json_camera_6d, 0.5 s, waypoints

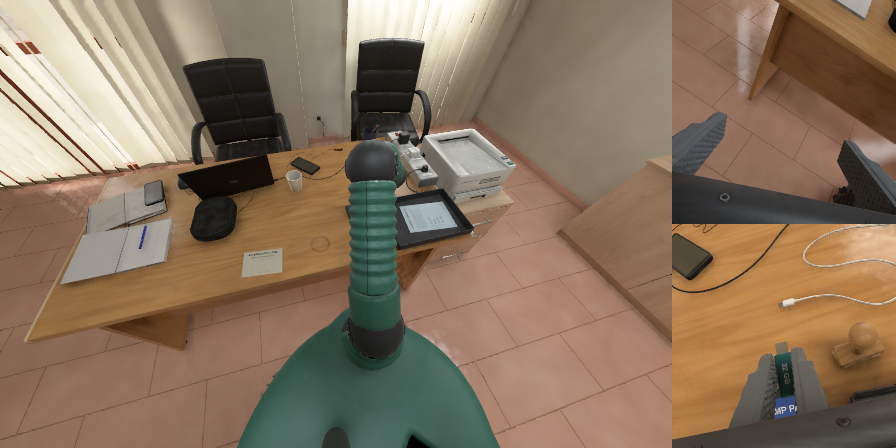R 122 -155 947, -23 -2 97, 96 -17 22, 17. L -520 621 255, -31 -15 94, 83 -53 19, 110. Base. Head -58 53. Camera 772, 0 -61 -80
{"right": {"position": [0.122, -0.155, 0.947], "rotation": [-0.156, -0.986, -0.061, 0.962, -0.166, 0.219], "gripper": 0.017}, "left": {"position": [-0.520, 0.621, 0.255], "rotation": [-0.467, -0.837, -0.284, 0.828, -0.527, 0.192], "gripper": 0.110}, "base": [0.000, 0.000, 0.000], "head": [-1.013, 0.919]}

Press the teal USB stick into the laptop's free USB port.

{"right": {"position": [0.195, -0.141, 0.912], "rotation": [-0.441, -0.871, -0.217, 0.778, -0.492, 0.390], "gripper": 0.000}, "left": {"position": [-0.520, 0.621, 0.255], "rotation": [-0.467, -0.838, -0.284, 0.828, -0.527, 0.194], "gripper": 0.110}, "base": [0.000, 0.000, 0.000], "head": [-1.013, 0.919]}
